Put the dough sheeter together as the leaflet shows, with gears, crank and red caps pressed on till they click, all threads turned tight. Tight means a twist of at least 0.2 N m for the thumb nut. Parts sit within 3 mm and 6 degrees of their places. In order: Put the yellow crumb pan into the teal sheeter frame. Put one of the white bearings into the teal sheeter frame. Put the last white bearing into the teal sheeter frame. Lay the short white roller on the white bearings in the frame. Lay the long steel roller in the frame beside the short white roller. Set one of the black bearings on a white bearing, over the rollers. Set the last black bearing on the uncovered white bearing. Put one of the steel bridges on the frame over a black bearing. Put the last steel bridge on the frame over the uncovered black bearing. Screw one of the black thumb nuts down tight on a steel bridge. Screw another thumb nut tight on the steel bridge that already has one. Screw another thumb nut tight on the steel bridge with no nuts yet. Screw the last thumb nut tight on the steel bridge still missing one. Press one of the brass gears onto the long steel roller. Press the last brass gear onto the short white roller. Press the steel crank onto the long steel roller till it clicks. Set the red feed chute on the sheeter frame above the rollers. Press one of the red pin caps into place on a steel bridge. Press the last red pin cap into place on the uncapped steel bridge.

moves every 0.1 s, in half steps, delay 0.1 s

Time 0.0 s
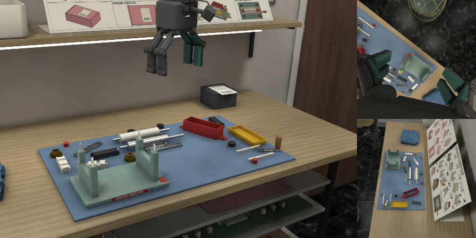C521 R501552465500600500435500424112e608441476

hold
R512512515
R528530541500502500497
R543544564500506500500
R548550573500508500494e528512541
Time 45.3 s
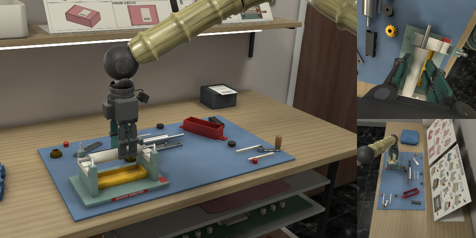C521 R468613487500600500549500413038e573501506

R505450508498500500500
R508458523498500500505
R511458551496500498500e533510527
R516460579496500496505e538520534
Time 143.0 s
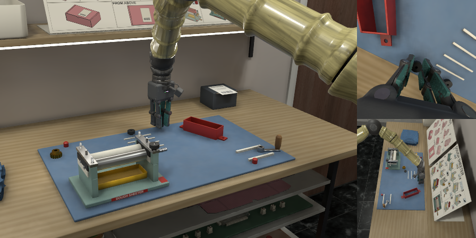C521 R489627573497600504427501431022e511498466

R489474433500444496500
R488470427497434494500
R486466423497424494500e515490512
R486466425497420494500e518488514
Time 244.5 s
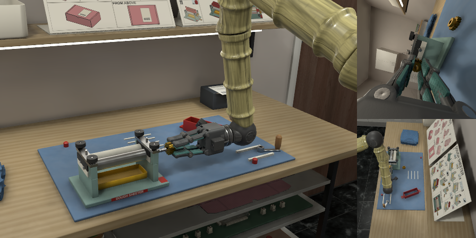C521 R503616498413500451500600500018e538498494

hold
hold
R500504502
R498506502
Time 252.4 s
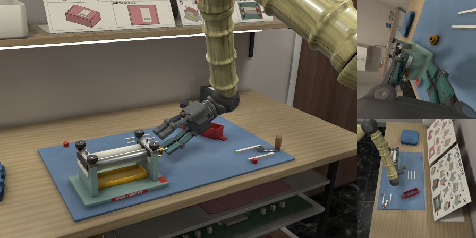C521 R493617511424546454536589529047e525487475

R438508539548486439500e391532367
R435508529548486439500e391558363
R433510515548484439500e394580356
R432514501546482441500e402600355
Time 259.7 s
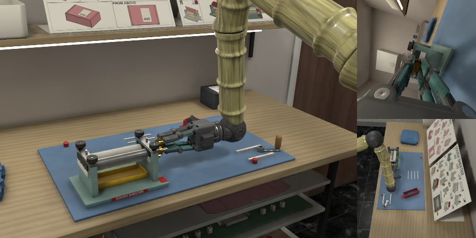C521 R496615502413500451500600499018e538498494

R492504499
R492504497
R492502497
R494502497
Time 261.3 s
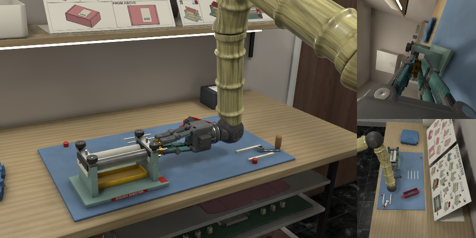C521 R494616502413500451500600499018e539499495

hold
hold
R499498494
hold
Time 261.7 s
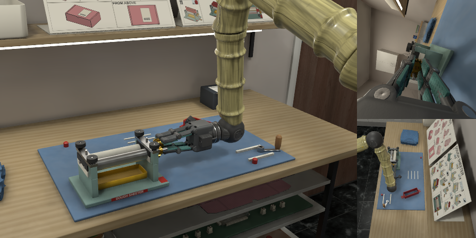C521 R495616502413500451500600499018e538499495

R497500494
R497500494
R495500494
R493500495
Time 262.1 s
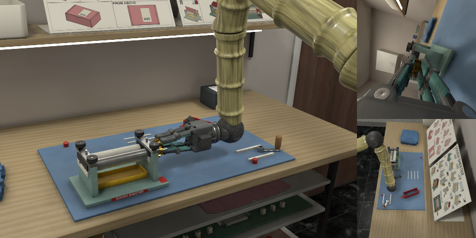C521 R494616502413500451500600499018e538498495

R491500493
R487500491
R485500492
R500500500
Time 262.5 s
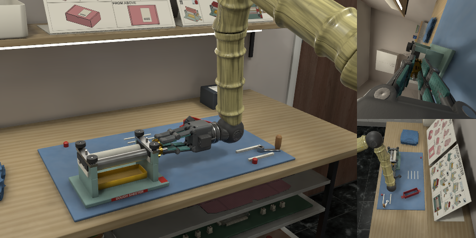C521 R494616501413500451500600499018e539498495

hold
hold
hold
hold
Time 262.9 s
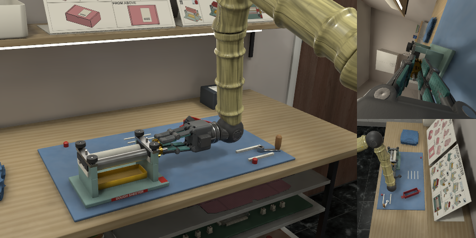C521 R494616501413500451500600499018e538498495

R500500498
R502500498
R504500502
R506500501
hold
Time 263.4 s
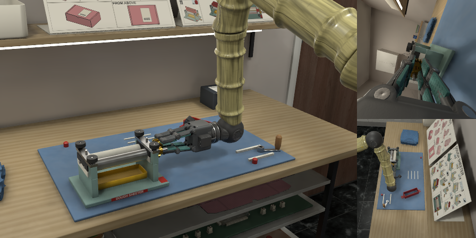C521 R494616502413500451500600499018e539499495

hold
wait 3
R500502500
R500504502
R500504502
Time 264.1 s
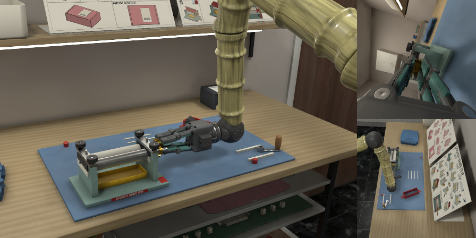C521 R494616502413500451500600499018e539499495

hold
R500500498
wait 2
R498498496
R495498494
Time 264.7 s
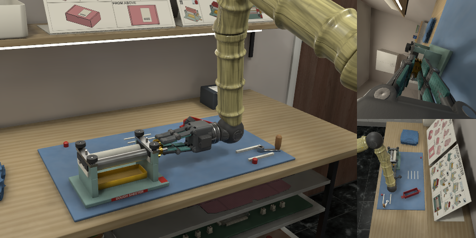C521 R494616503413500451500600499018e539499496

R493500493
R493500493
R493498493
R491498493
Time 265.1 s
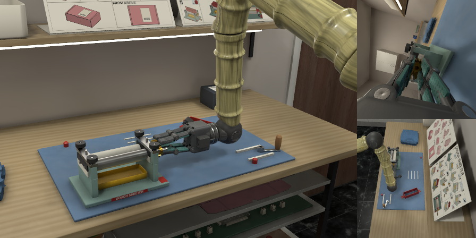C521 R493616502413499451500600499018e539499495

R491500493
R491500491
R491500491
R491500493
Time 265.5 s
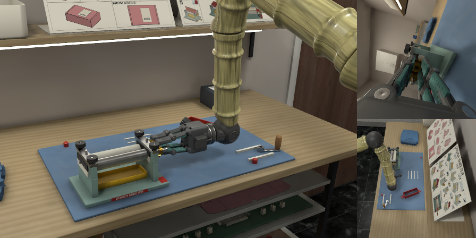C521 R491616501413500451500600499018e539499495

hold
R498500496
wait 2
R495500494
R493500493
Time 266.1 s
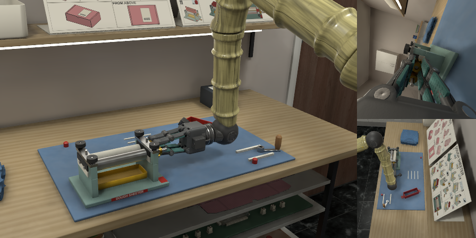C521 R490616500413500451500600499018e539499495

R491498493
R489498491
hold
hold
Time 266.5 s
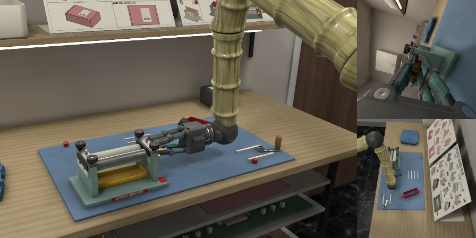C521 R489616500413500451500600499018e539498495

R504498498
R515498504
R515498504
hold
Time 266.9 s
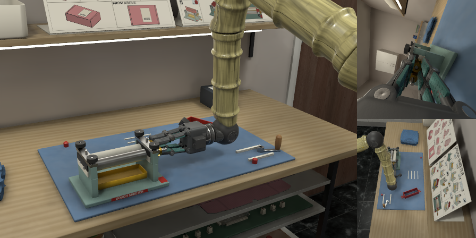C521 R490616500413499451500600499018e539498495

R508500501
R508500501
R510500503
hold
R513500505
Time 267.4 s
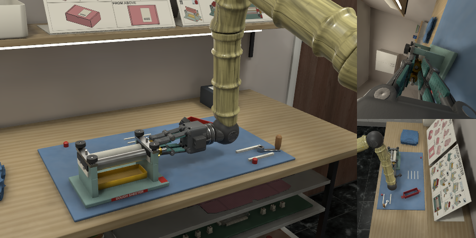C521 R490616500413500451500600499018e539498495

hold
R513500505
hold
hold
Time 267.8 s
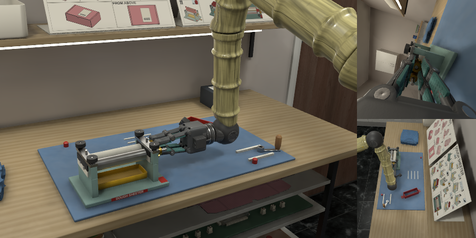C521 R490616500413500451500600499018e539498495

R506500499
R500500496500500502515
R498500496
R498500496500498500500
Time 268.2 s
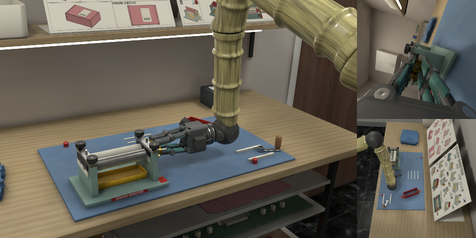C521 R490616500413499451500600500022e539498495

hold
R502502500
R521502510
R543502522502500500500
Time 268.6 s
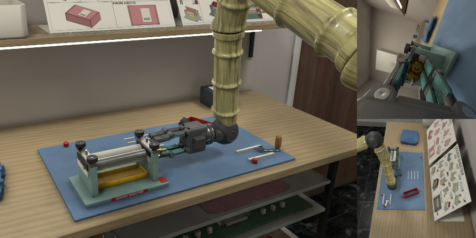C521 R490616500413499450500600500033e539499495

R562502532515500494500e492506497
R576504538531498487505e476492478
R593504540548494477500e462480460
R607506541563490471507e448476445
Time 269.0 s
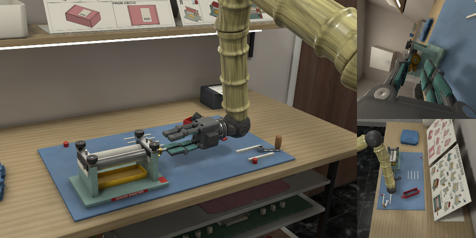C521 R502617506414509450504599511036e537498493

R611504541571484466500e439482436
R608504537572478462505e435492435
R602502535570472460500e433506435
R600502536568468461504e431520437
